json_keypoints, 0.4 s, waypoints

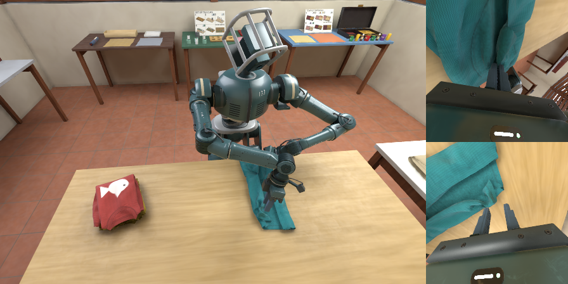R 545 -1 108, 22 -21 -95, 94 -23 27, 30. L 261 62 34, -31 -58 -75, -22 -73 65, 3. Base. Camera 908 -269 842, -71 9 -70, 12 99 1
{"right": {"points": [518.1, 24.3, 222.3, 521.2, 5.1, 101.2, 568.1, -6.3, 114.6]}, "left": {"points": [298.1, 131.9, 124.6, 258.3, 54.2, 41.5, 263.4, 70.7, 26.7]}, "base": [0.0, 0.0, 0.000]}

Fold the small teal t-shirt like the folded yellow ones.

{"right": {"points": [524.9, -20.8, 228.9, 521.3, -11.6, 106.4, 567.4, -36.6, 114.7]}, "left": {"points": [298.1, 131.9, 124.6, 258.5, 54.9, 40.9, 263.2, 70.1, 27.3]}}
